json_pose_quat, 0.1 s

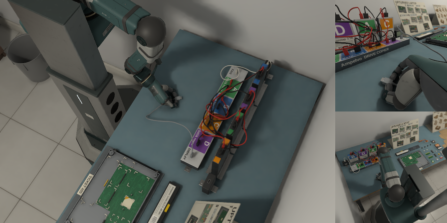R 32 -390 -2, 43 -57 -70, -80 -60 1, 4, tips 19 32 107, 18 59 108, 6 43 64. Base. Camera -601 -834 1431, 35 28 -89, 50 -86 -7
{"arm": {"position": [0.032, -0.390, -0.002], "rotation": [0.176, 0.826, -0.409, 0.346], "gripper": 0.004, "thumb": [0.019, 0.032, 0.107], "index": [0.018, 0.059, 0.108], "middle": [0.006, 0.043, 0.064]}, "base": [0.000, 0.000, 0.000]}

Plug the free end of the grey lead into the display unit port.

{"arm": {"position": [0.031, -0.390, 0.007], "rotation": [0.174, 0.826, -0.410, 0.346], "gripper": 0.000, "thumb": [0.019, 0.043, 0.101], "index": [0.020, 0.048, 0.103], "middle": [0.006, 0.044, 0.063]}, "base": [0.000, 0.000, -0.001]}
